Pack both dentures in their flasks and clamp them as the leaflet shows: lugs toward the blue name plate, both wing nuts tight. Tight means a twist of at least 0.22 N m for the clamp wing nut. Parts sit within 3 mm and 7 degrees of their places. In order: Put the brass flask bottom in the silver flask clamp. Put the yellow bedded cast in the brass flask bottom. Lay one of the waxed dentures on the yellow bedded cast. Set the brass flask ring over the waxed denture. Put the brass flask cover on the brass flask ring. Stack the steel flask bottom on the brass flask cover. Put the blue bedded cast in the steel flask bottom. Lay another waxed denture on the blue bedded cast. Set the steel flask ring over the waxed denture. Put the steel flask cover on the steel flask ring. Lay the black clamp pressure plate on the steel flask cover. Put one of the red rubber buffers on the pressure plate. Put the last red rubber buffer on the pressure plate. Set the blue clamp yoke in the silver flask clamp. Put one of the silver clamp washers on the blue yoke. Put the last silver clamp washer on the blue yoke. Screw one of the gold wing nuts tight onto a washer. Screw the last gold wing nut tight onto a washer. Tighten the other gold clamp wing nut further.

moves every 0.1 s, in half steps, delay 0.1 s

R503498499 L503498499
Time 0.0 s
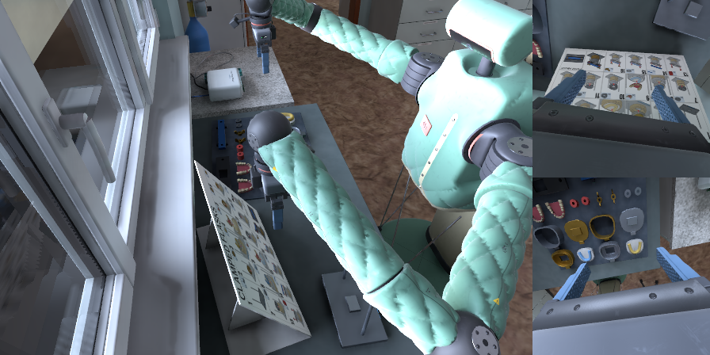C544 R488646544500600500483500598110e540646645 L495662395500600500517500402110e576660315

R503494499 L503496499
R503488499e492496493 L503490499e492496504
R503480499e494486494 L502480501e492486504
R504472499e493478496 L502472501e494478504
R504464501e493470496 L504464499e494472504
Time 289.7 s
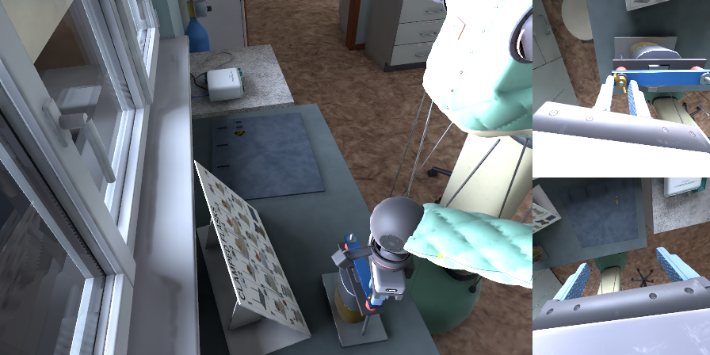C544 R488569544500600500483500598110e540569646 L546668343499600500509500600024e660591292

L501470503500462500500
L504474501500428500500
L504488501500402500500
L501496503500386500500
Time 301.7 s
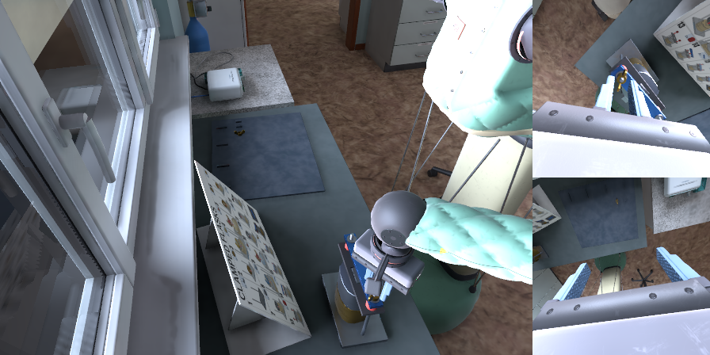C544 R488569544500600500483500598110e540569646 L546665343500600500416500554024e660590292

L501496503500382500500
L503498503500382500500
L503498503500382500500
L501496503500382500500e486502497
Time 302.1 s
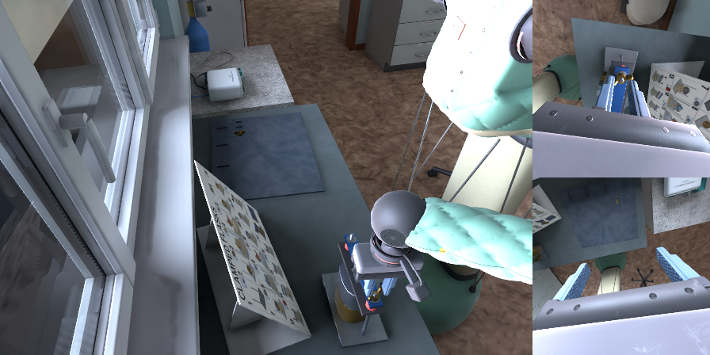C544 R488569544500600500483500598110e540569646 L546665343500600500404500473024e660591292

L502496501500384500500
L502494501500384500500
L503498503502384501500
L501496503500384500500
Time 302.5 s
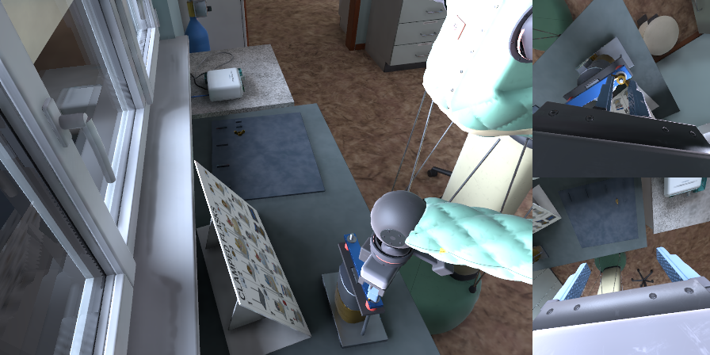C544 R488569544500600500483500598110e540568646 L546665343500600500455500411024e660590292

L501496503500382500500
L501500503500392500500
L501512503500446500500
L501522503500510500500
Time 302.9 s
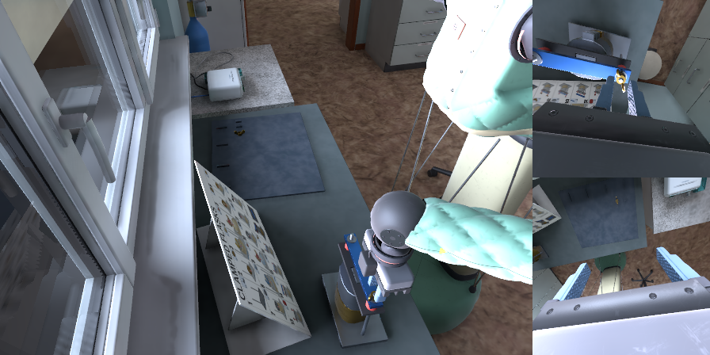C544 R488569544500600500483500598110e540568646 L546666343500600500521500402024e660591292

L501518503500566500500
L502504501499598502500
L502496501499616502500
L504496501500616500500
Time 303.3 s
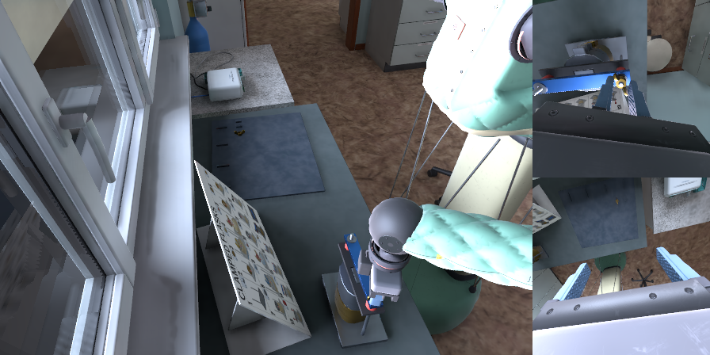C544 R488569544500600500483500598110e540568646 L545669343499600500461500408024e660591292

L504496501498616499500
L504496501498618499500
L501496503500620500500
L501496503500618500500
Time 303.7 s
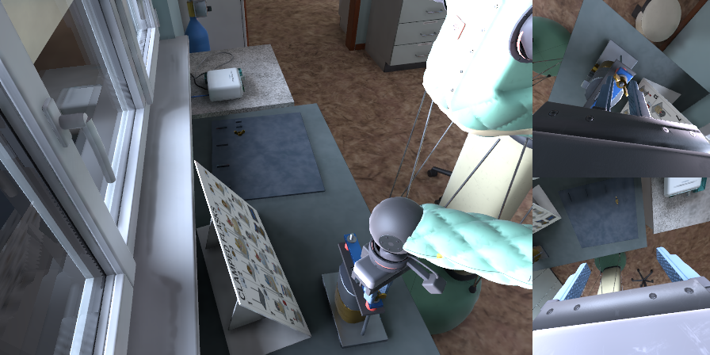C544 R488569544500600500483500598110e540568646 L546669343500600500409500458024e660591292

L501496503499616502500
L501496503499618502500
L501496503500616500500
L501496503498620499500
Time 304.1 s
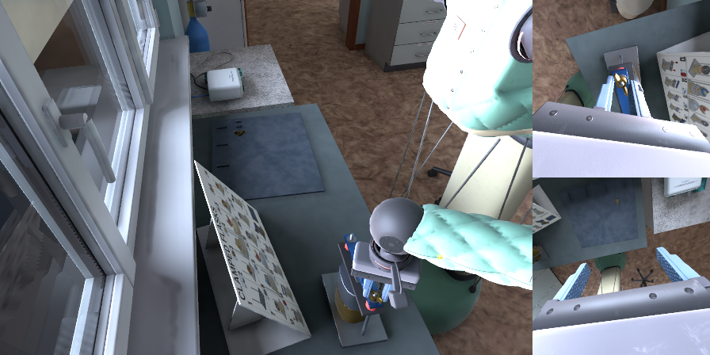C544 R488569544500600500483500598110e540568646 L546669343500600500412500548024e660591292

L503496503497618501500e488502498
L503496503499616502500
L502496501500620500500
L502498501500610500500
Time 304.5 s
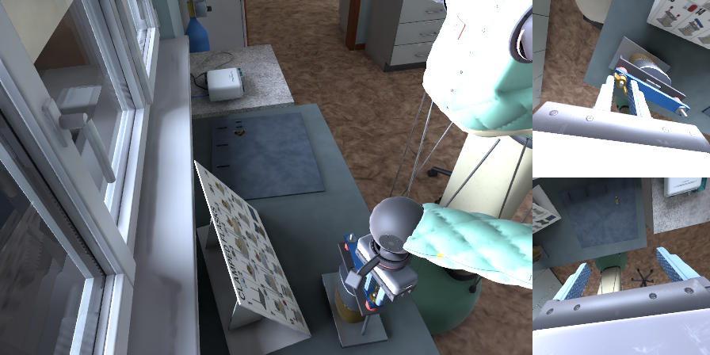C544 R488569544500600500483500598110e540568646 L546669343500600500477500597024e660591292

L502498501500570500500
L502496501500528500500
hold
hold
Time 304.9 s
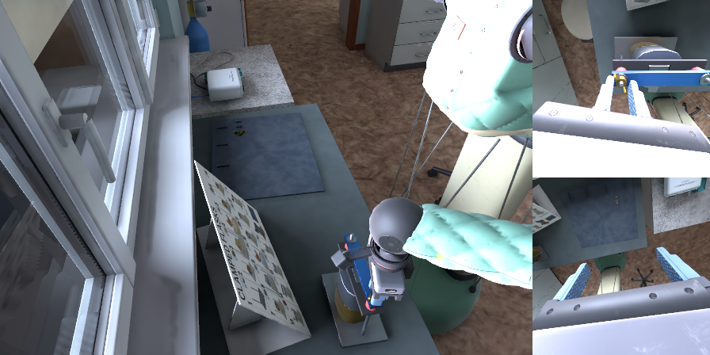C544 R488569544500600500483500598110e540568646 L545669343500600500509500600024e660591292

L504484501500482500500
L504472501500462500500
L501476503500430500500
L501488503500402500500
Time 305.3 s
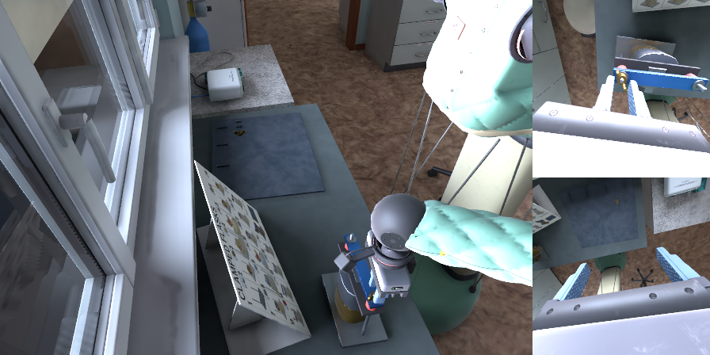C544 R488569544500600500483500598110e540568646 L546665342500600500482500598024e660590292

L501496503500386500500
L501496503500384500500
L501498503500382500500
L501498503500384500500
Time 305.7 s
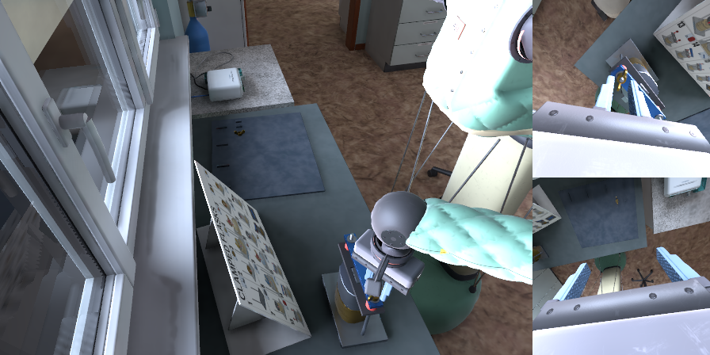C544 R488569544500600500483500598110e540568646 L546665343500600500416499554024e660590292

L501496503500382500500
L501496503500384500500
L503496503500380500500
L503498503500380500500
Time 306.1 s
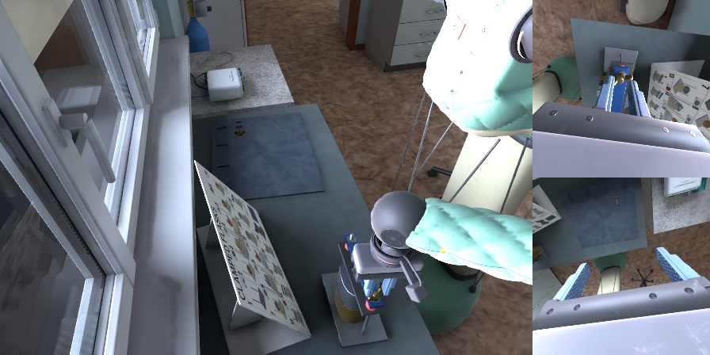C544 R488569544500600500483500598110e540568646 L546665343499600500403499474024e660591292

L502496501500382500500
L502496501500384500500
L501496503500382500500e486506497
L501498503502384501500
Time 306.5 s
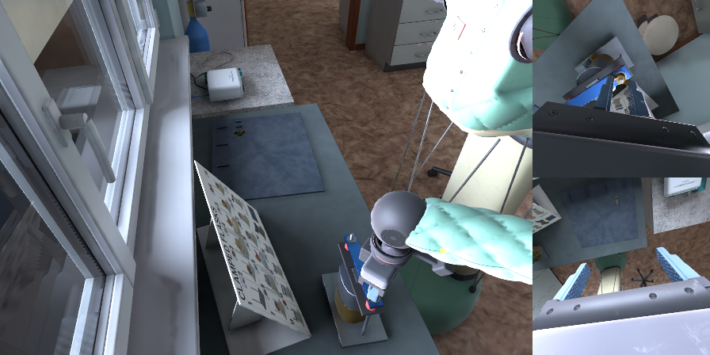C544 R488569544500600500483500598110e540569646 L546666343500600500456500410024e660591292

L501496503502384501500
L504500501500392500500
L501510503500446500500
L501522503500508500500
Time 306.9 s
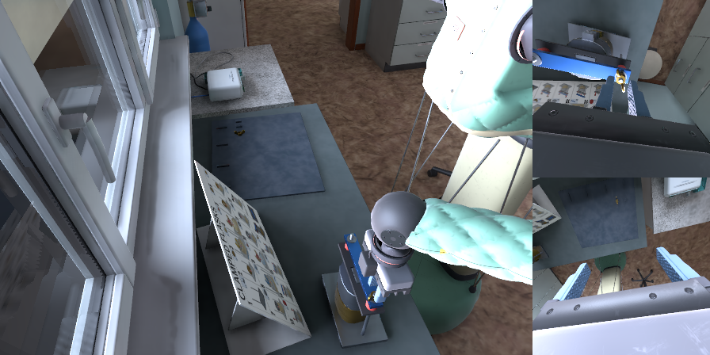C544 R488569544500600500483500598110e540569645 L546666342500600500520500402024e660590292

L501518503500566500500
L501504503500598500500
L501496503500614500500
L504496501498618499500
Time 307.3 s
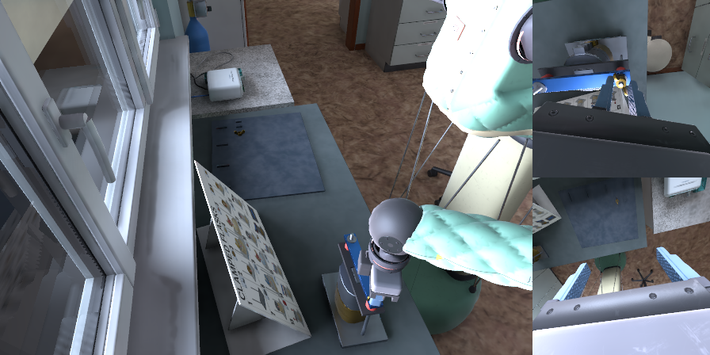C544 R488569544500600500483500598110e540569645 L545669343500600501462500408024e660591292

L504496501497618501500
L504496501499618502500
L502496501500620500500
L501496503498616499500
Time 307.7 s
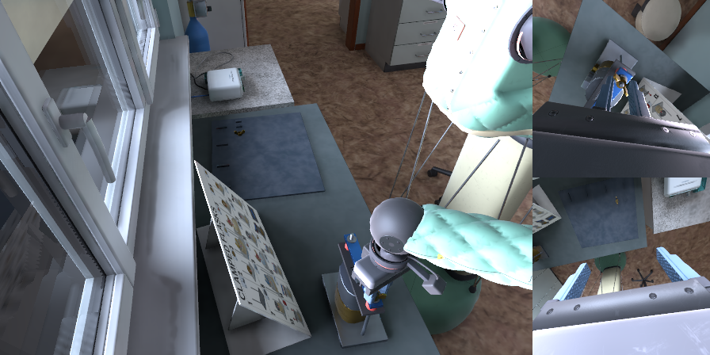C544 R488569544500600500483500598110e540569646 L546669343500600500406500467024e660591292

L501496503498618499500e486504497
L501496503500618500500
L501496503500618500500
L501496503500620500500
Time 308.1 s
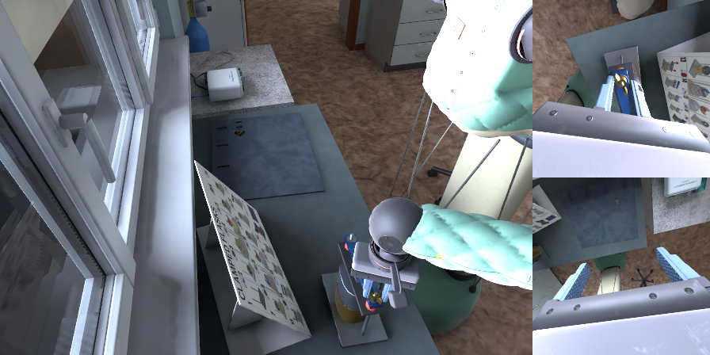C544 R488569544500600500483500598110e540569645 L546669342500600500408500538024e660591292

L503496503499618502500
L503496503499616502500
L503498503500618500500
L501498503500608500500
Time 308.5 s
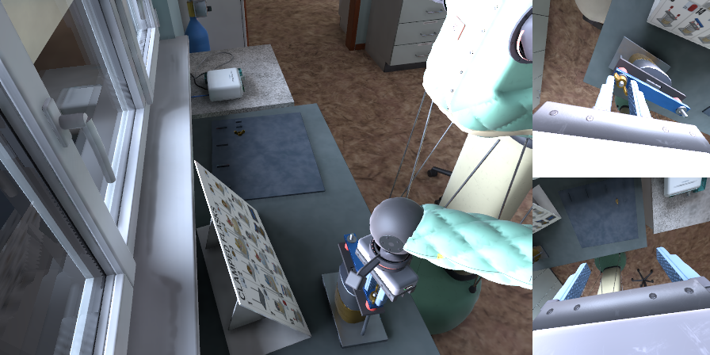C544 R488569544500600500483500598110e540569646 L546669343500600500478500597024e660591292

L502496501500570500500
L502496501
hold
hold
